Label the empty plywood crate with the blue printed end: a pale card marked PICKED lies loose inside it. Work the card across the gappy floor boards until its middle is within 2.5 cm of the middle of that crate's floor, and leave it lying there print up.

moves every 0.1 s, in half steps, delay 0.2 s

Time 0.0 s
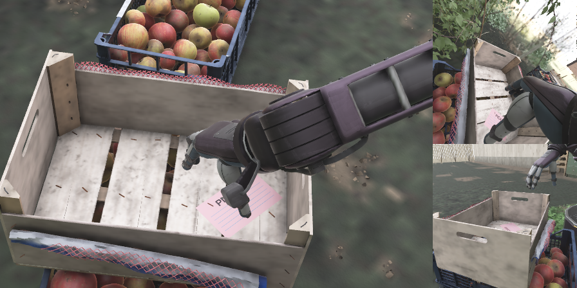C549 R506655366500600500433500574081t513490603i518589604m503590605r489590602l476588586e587600367

hold
Rt506503501i500503499m500501500
Rt531522501i501508497m500508499r500503499
R501498498t548548489i503520488m500521494r499511496l498504498
Rt541569472i504526481m500527489r497523487l495508494
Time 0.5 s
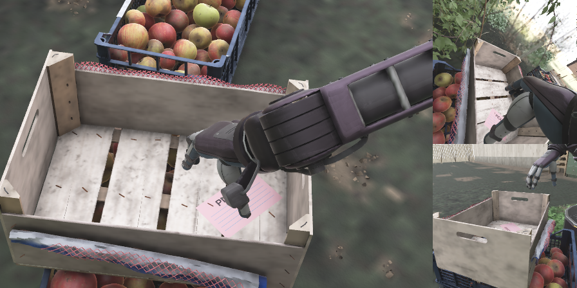C549 R506655366500600500433500574081t514490604i518590604m503590605r489590602l476588586e587600367

Rt508573461i504523481m500524486r496525483l492513489
Rt487551470i502513487m500516489l492512488
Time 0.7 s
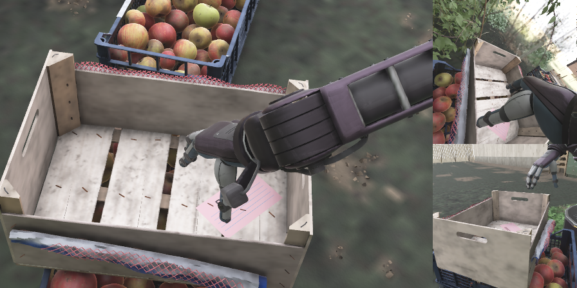C549 R506655366500600500433500574076t544510604i519597601m503600604r489594601l476589585e587600367

Rm500510491
R498500499i500504495m501506495r500504496
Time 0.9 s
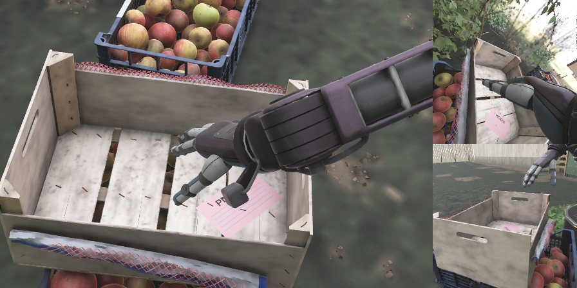C549 R506655366500600500433500574044t567560578i521614589m503618595r487612591l472595581e587600367

Rt493504499i500503496
R507508503498498495500r500502498
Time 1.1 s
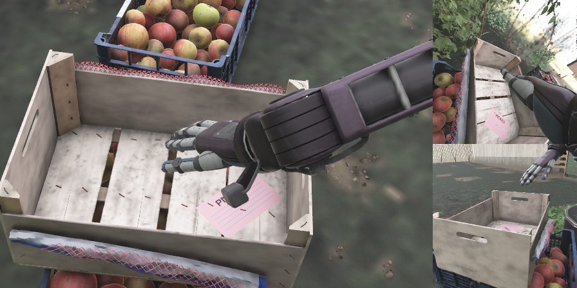C549 R506655366500600500433500574026t553583565i522617586m503626589r485619584l468601575e587600367

R520522509495496487500
R534538516489496475500t499501499
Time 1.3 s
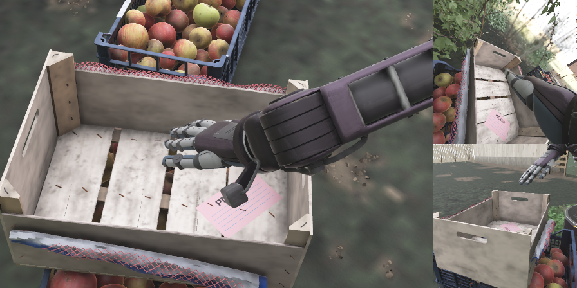C549 R506655366500600500433500574026t549585564i522618585m504629586r486621582l467601575e587600367

R543552522487494467500
R548560525485492462500e498516508
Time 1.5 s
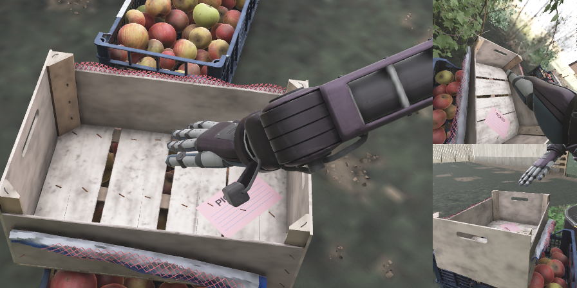C549 R508656367503600499432503573025t547587564i522618585m504629586r485621582l467601575e587601368

R548562529483492461500e495516506
R546560528483492461500e488516503
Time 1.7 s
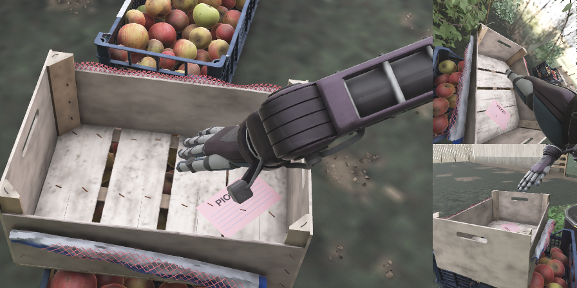C549 R512661369514599494432514572024t547587563i522618585m504629586r485622582l467601575e588603370

R546562530483492461500e481524502
R544562529486492460500e477532502
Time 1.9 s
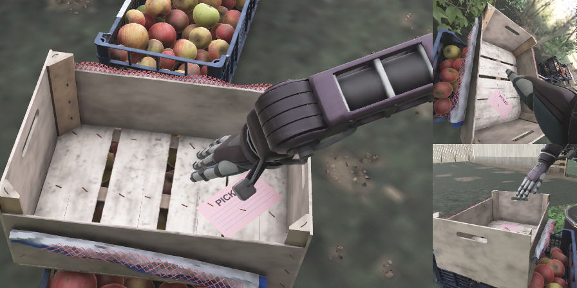C549 R517667371526596489432526569024t547587563i522618585m504629586r485622582l467601575e587605370

R541564530486492460500e470536499
R537560530486492465500e466536497
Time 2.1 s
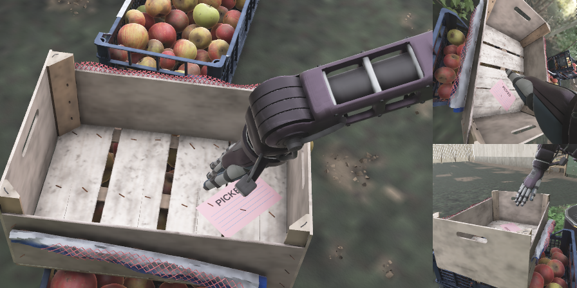C549 R522673374539591485435539565024t547587563i522618585m504629586r485622582l467601575e586607371

R531554528487492467500
R525544523489494473500
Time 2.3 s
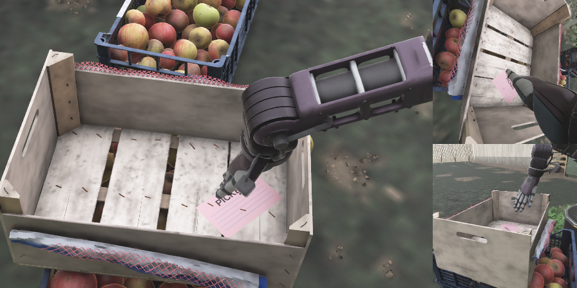C549 R526679377551584481439551561024t547587563i522618585m504629586r485622582l467601575e583610371

R517534515492496479500
R511520510495498487500
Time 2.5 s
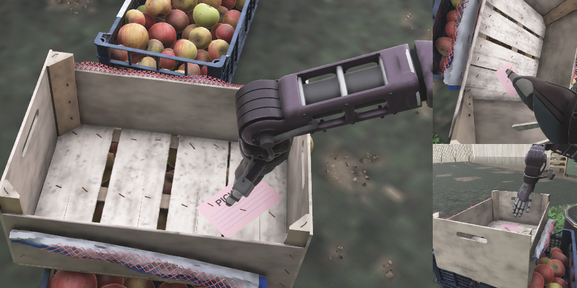C549 R530684380560577479443560557024t547587563i522618585m504629586r485622582l467601575e580614371

R506510505
hold
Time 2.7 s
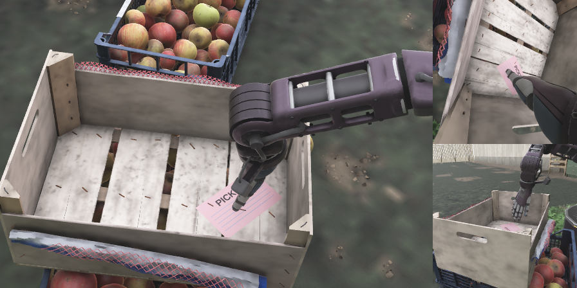C549 R532688381566571477448566554024t547587563i522618585m504629586r485622582l467601575e578618371

hold
hold
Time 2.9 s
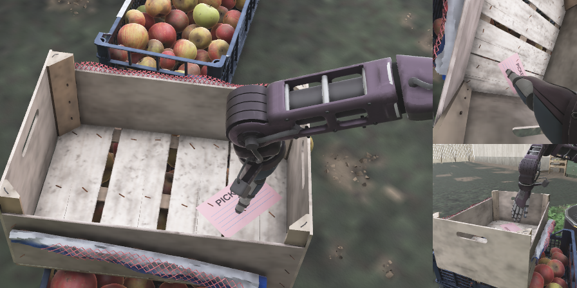C549 R533689382568569476449568553024t547587563i522618585m504629586r485622582l467601575e577619370

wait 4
R521526483495496487500e491508496
R539550469491494476500e484516492
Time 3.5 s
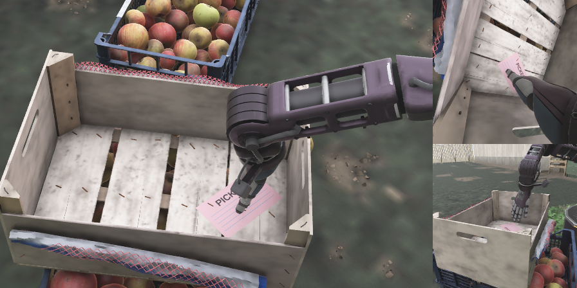C549 R533689382568569477449568553024t547587563i522618585m504629586r485622582l467601575e577619371

R533552471492494479500
R513530486
